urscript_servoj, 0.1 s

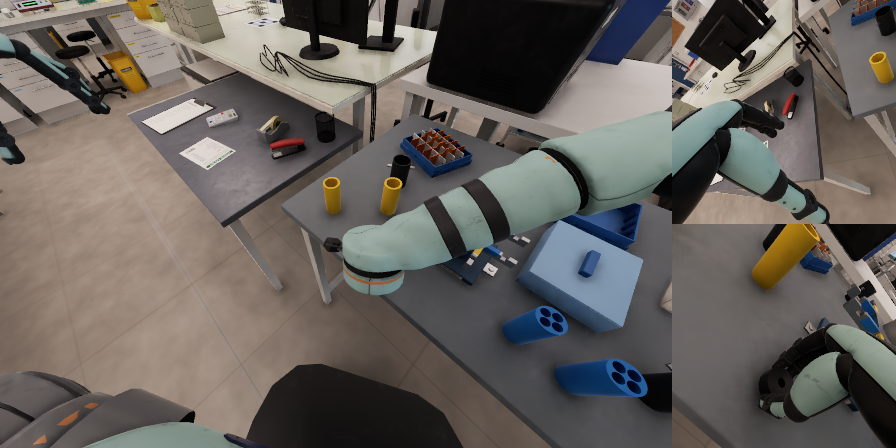R joints 115 26 -100 120 -147 111 -69, 405 -7 15, 0 0 -100, 89 -46 0, 23, tips 13 21 104, 18 57 105, 3 57 105. L joints -26 95 91 121 150 -125 78, 320 389 323, 0 0 -100, -100 0 0, 81, tips 13 10 103, 18 -89 104, 3 -90 105. Torso joints 184. Base. Camera 176 25 442, 56 20 -80, 26 -96 -5
servoj([2.0082, 0.4606, -1.7482, 2.0906, -2.5610, 1.9443, -1.2035]) # right
rq_move(181) # right
set_thumb([0.013, 0.021, 0.104]) # right
set_index([0.018, 0.057, 0.105]) # right
set_middle([0.003, 0.057, 0.105]) # right
servoj([-0.4520, 1.6608, 1.5840, 2.1074, 2.6100, -2.1759, 1.3663]) # left
rq_move(0) # left
set_thumb([0.013, 0.010, 0.103]) # left
set_index([0.018, -0.089, 0.104]) # left
set_middle([0.003, -0.090, 0.105]) # left
set_torso([0.184])
set_base([0.000, 0.000, 0.0000])

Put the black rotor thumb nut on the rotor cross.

servoj([2.0101, 0.4606, -1.7465, 2.0920, -2.5595, 1.9459, -1.2034]) # right
rq_move(228) # right
set_thumb([0.016, 0.052, 0.090]) # right
set_index([0.017, 0.035, 0.096]) # right
set_middle([0.003, 0.045, 0.100]) # right
set_base([0.000, 0.000, 0.0003])
